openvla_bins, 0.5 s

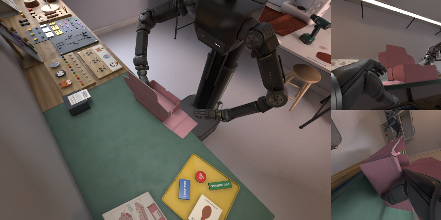R -146 -117 1074, -37 75 55, 69 62 -38, 5, tips 10 33 104, 18 50 104, 4 51 104, -11 51 102, -23 53 91. L 191 8 1009, -91 -5 41, 40 4 91, 66, tips 12 0 105, 17 -78 106, 3 -78 105, -11 -79 102, -23 -79 90. Base. Camera 1629, 4 -56 -83

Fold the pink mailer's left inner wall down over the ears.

128 128 128 128 128 128 0 128 128 128 128 128 128 128 128 128 128 128 128 128 128 128 140 159 150 164 100 78 209 128 128 128 128 128 128 128 128 128 128 128 128 128 128 128 128 128 128
